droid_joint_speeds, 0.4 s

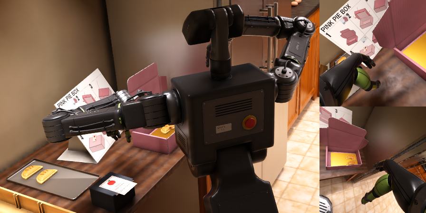R joints 111 45 -74 131 84 -100 84, 375 -127 359, 0 0 -100, 100 0 0, 96, tips 15 -12 123, 21 106 124, 4 106 125, -13 107 122, -28 104 102. L joints 68 67 -81 130 44 -83 100, 422 263 123, 0 -17 -99, -85 -51 9, 48, tips 15 -15 125, 24 -78 126, 6 -79 126, -10 -41 65, -22 -39 59. Torso joints 436. Base. Camera -1204 525 992, 88 -23 -41, -29 -95 -9

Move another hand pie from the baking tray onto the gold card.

[0.00, 0.00, 0.00, -0.01, -0.01, 0.00, -0.01, 0.00, 0.000, 0.000, 0.000, 0.000, 0.000, 0.000, 0.000, 0.000, 0.000, 0.000, 0.000, 0.000, 0.000, 0.000, 0.000, -0.20, 0.62, 0.03, -0.37, 0.14, 0.72, -0.56, 0.50, 0.000, 0.000, 0.000, 0.000, 0.000, 0.000, 0.000, 0.000, 0.000, 0.000, 0.000, 0.000, 0.000, 0.000, 0.000, 0.000, 0.000, 0.000, 0.000]
